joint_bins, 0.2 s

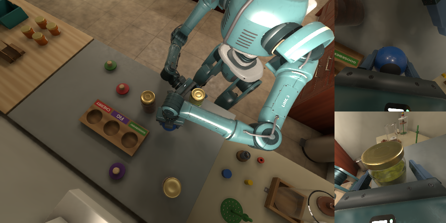R joints 28 11 -50 93 -85 65 -69, 330 136 916, -34 90 -26, 94 35 0, 100. L joints 71 34 -74 88 -106 94 -79, 507 167 916, 0 0 -100, -77 64 0, 67. Torso joints 416. Base. Camera 641 341 1571, -22 -33 -92, -88 47 4

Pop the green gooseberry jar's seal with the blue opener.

128 127 127 127 128 127 127 232 128 128 128 128 128 128 128 125 128 128 128 128
